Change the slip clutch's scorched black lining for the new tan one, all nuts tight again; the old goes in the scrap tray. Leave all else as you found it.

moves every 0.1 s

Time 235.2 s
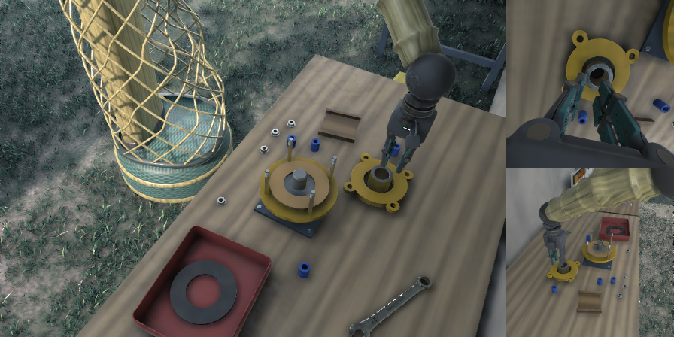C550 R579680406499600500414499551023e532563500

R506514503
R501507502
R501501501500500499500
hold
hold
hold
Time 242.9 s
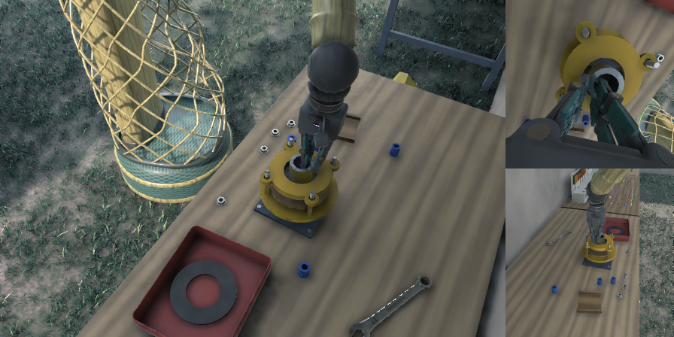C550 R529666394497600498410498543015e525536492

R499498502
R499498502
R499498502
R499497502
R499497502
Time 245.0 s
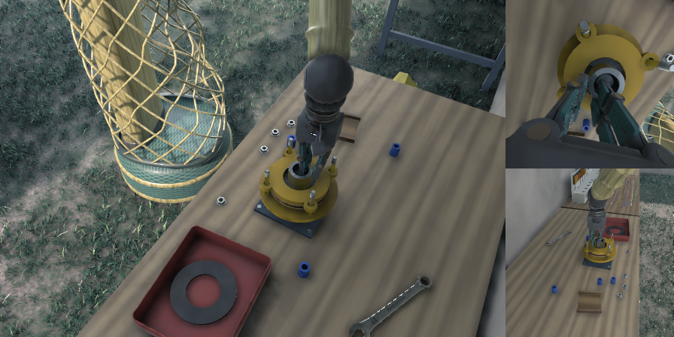C550 R529671395500600499410500543024e524537488

hold
hold
hold
hold
hold
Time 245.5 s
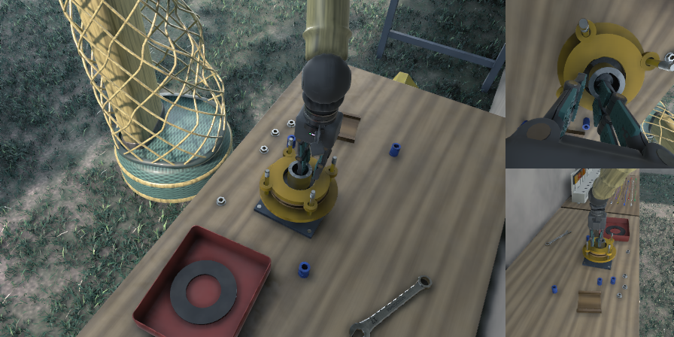C550 R528671395501600500410500543023e523537488

R500494501
R500487501500501500500
R500477502500504500500
R499471505500508500513
R498473513500510500500
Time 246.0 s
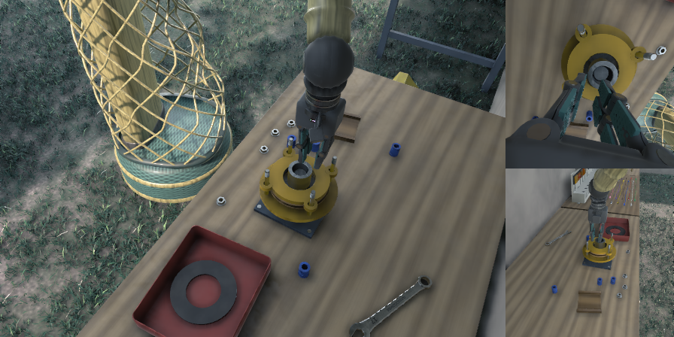C550 R528662396501600500413501550029e523532491

R496482523500512501500
R495491534500515501500e505486530
R493497544500519501500
R491502549500520500500
R491507549500520500500
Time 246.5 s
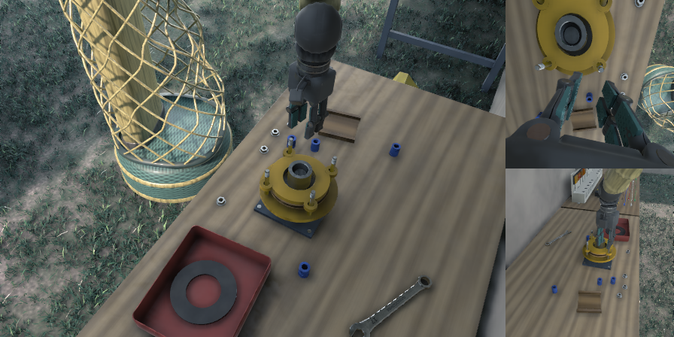C550 R525659417501600499433501574036e526525508

R493519544501521500500
R494531537501521501500
R495539529501521501500e509520511
R496543525500520500500e508523505
R496540520500518500500
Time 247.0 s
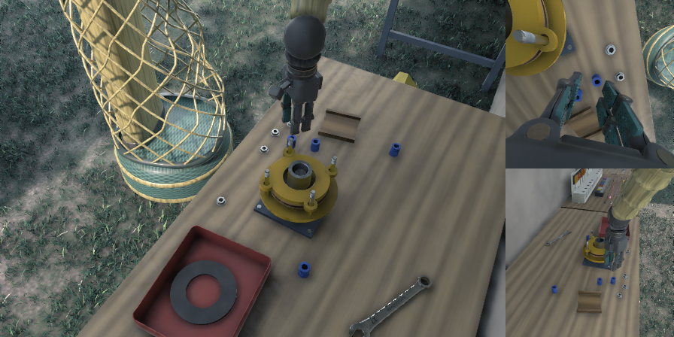C550 R522678435500600500466500594036e531533518

R496535516500516500500
R499524510500512500500
R499515505500507500500
R500507501
R499502500
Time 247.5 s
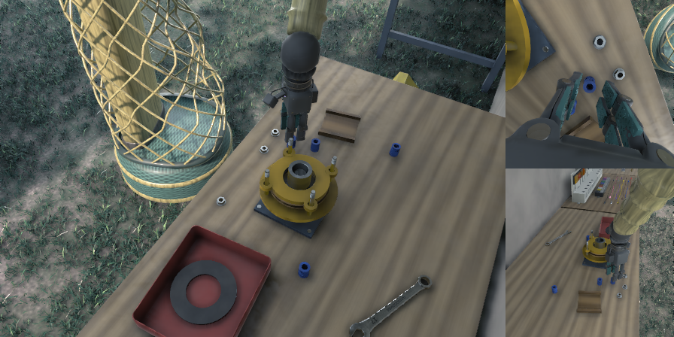C550 R522688438500600500481500598036e533541518

R500499500500500500500
hold
hold
R500504501
R501508501
R501513500
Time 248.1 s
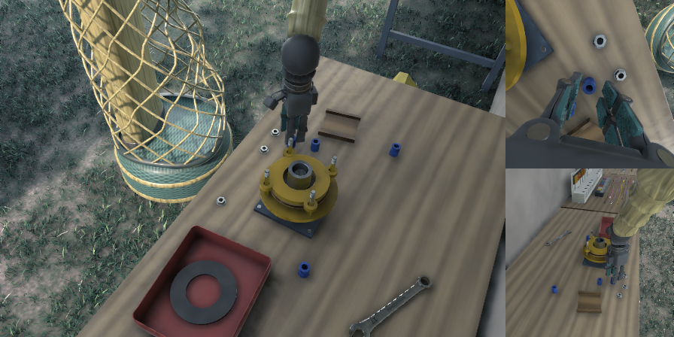C550 R522690438500600500481500598036e533542518

R501515500
R499513501
R499508501
R500503500
hold
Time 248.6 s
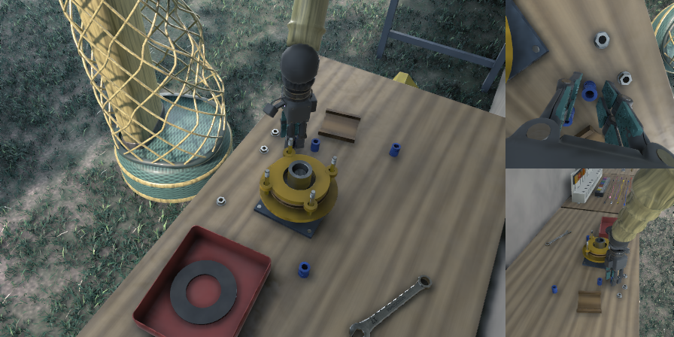C550 R522695438500600500481500598036e534546516

R500500501
R500500501500500500464
hold
hold
hold
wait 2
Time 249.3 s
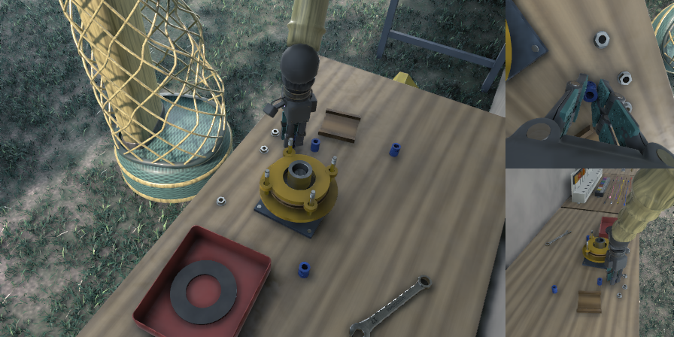C550 R522695438500600500481500598019e534547516

R500493500
R500485500500499500500
R499472497500495500500
R497462493500491500500
R495454487500489500500
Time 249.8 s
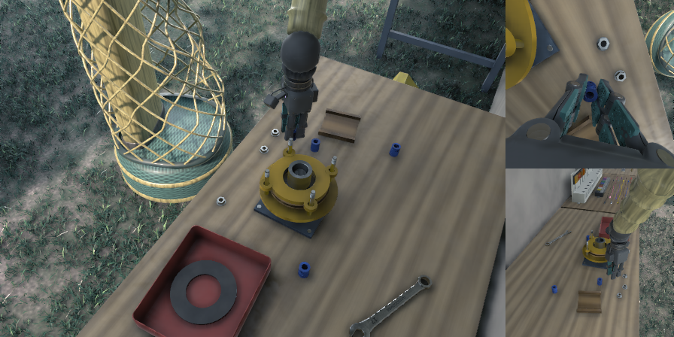C550 R522685437500600500474501597019e533539518

R493451482500488500500
R492450478501487500500
R491452475501487501500e488470490
R489459469500487501500
R487468462500487500500
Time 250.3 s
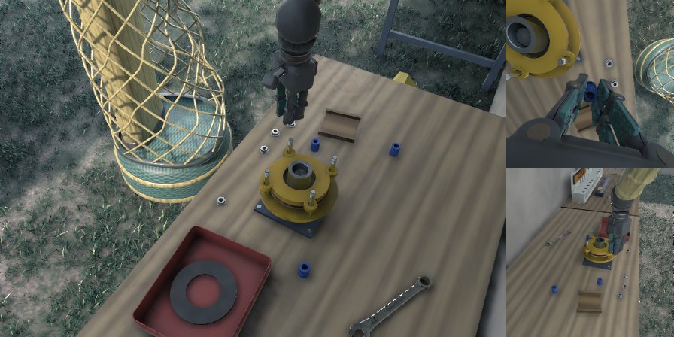C550 R517659424500600500452500588019e527523514

R484482454500487500500
R483492450500487500500
R482498448499487500500
R483499450499488499500e486504454
R485501457499489499500e486505458
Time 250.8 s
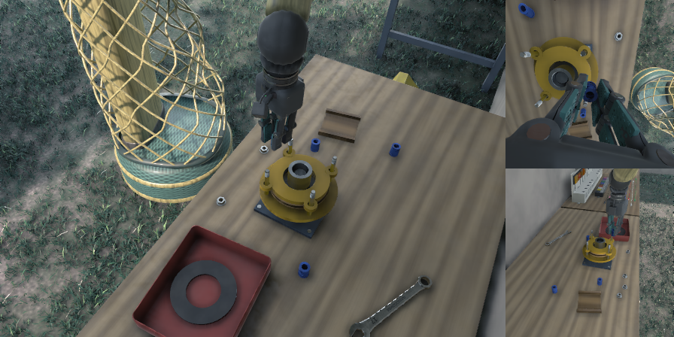C550 R508654398500600501433499574019e520523492

R487504465499491500500e489507467
R492509479499494500500
R497510491499496500500
R499506499
hold
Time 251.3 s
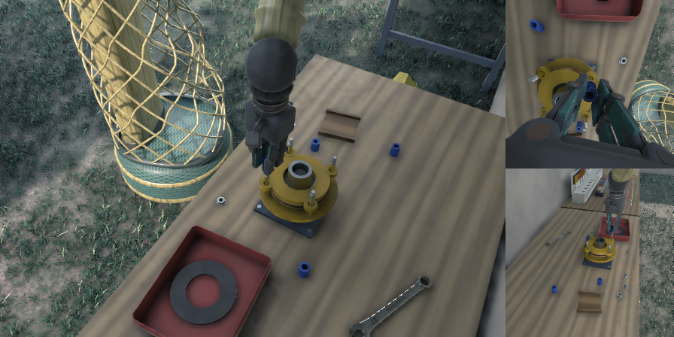C550 R504659387500600500425500566019e517526481

R500499502
hold
hold
hold
R500502501
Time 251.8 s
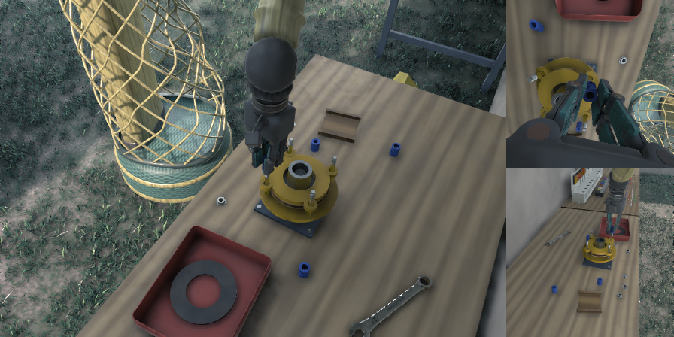C550 R504659388500600500425500566019e517526482

R500505501
R500507500
R500509500
R500514500
R499518501
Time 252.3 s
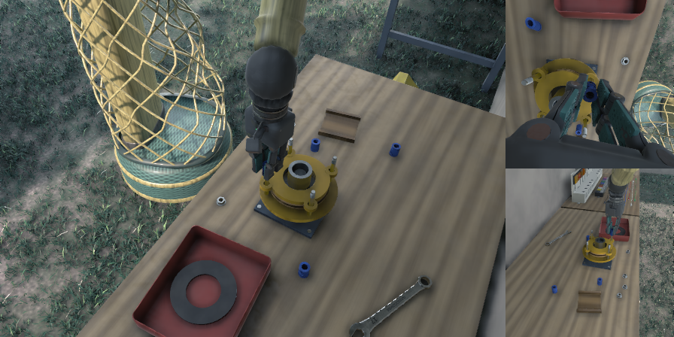C550 R504663387500600500425500566019e517530480

R499518501
R499516500
R500512500
R500507501
R500502501
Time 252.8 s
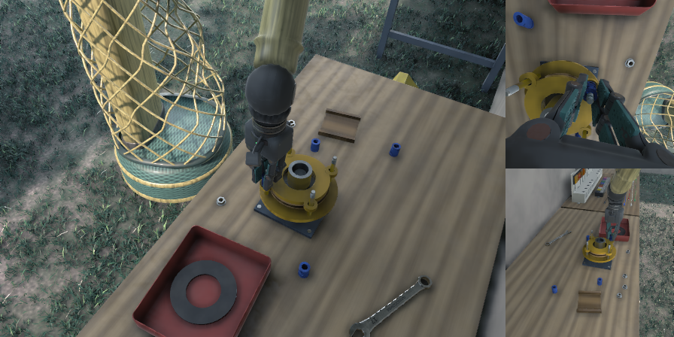C550 R504671387500600500425500566019e518535478

hold
hold
R500500500
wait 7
R500499500500500500517
hold
